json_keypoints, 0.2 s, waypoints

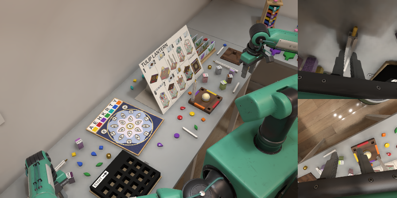R 404 -388 264, -1 0 -100, 0 100 0, 41. L 478 547 24, -50 -7 -87, 15 -99 0, 13. Base. Camera -142 580 1176, 55 -41 -73, -60 -80 -1
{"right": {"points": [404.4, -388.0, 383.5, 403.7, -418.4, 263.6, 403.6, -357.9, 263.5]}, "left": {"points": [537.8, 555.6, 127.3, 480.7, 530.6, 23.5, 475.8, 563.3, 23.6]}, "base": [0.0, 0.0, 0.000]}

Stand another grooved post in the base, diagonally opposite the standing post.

{"right": {"points": [404.0, -387.9, 383.8, 403.3, -418.4, 263.8, 403.3, -357.9, 263.7]}, "left": {"points": [534.2, 550.0, 163.9, 478.4, 532.6, 58.6, 475.9, 552.6, 58.5]}, "base": [0.0, -0.2, 0.000]}
